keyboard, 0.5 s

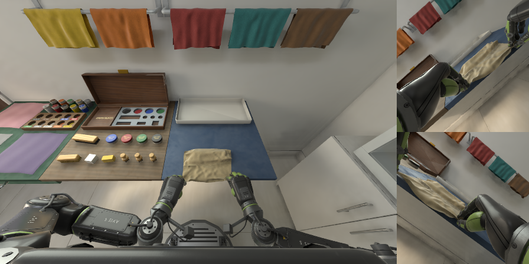R 140 591 233, -14 76 63, -16 -65 74, 0, tips 15 38 125, 21 52 126, 4 51 126, -12 50 122, -28 51 109. L -68 575 207, 12 87 48, -23 50 -83, 0, tips 15 -47 124, 24 -49 125, 5 -45 125, -13 -47 122, -28 -49 109. Base. Head 0 49. Camera 1404, 0 75 66, 100 0 0

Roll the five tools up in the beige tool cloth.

R> a1 r3 s2 thumb 2 20 -9 index -1 -11 -5 middle 1 -5 -3 ring 0 -1 0
